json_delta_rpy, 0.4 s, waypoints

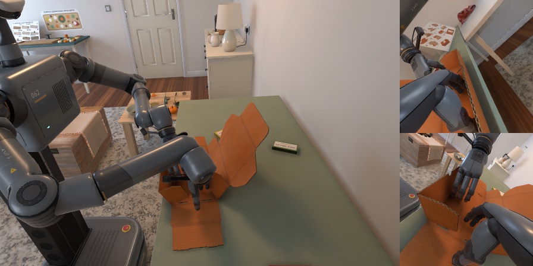R 601 -155 810, 0 -7 -100, -5 100 -7, 72, tips 17 2 124, 28 91 125, 6 92 125, -17 91 122. L 511 -17 801, 23 3 -97, -23 97 -2, 73, tips 17 -2 124, 28 -91 125, 6 -91 124, -17 -92 121. Base. Camera 675 -713 1406, -8 84 -53, 100 5 -6

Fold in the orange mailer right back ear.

{"right": {"position": {"x": 22.2, "y": 9.5, "z": -0.5}, "rotation": {"roll": 0.0, "pitch": -0.1, "yaw": 0.0}, "thumb": {"thumb_x": 0.1, "thumb_y": 0.4, "thumb_z": 0.0}, "index": {"index_x": -0.1, "index_y": 0.9, "index_z": -0.2}, "middle": {"middle_x": 0.0, "middle_y": -0.5, "middle_z": 0.0}, "ring": {"ring_x": 0.0, "ring_y": 1.2, "ring_z": -1.0}}, "left": {"position": {"x": 0.2, "y": 1.7, "z": -8.4}, "rotation": {"roll": 1.5, "pitch": 0.6, "yaw": 0.0}, "grip": 0.77, "thumb": {"thumb_x": 0.2, "thumb_y": -0.8, "thumb_z": 0.0}, "index": {"index_x": 0.0, "index_y": -1.2, "index_z": -0.6}, "middle": {"middle_x": 0.0, "middle_y": -0.2, "middle_z": 0.0}, "ring": {"ring_x": 0.1, "ring_y": -0.3, "ring_z": 0.0}}}
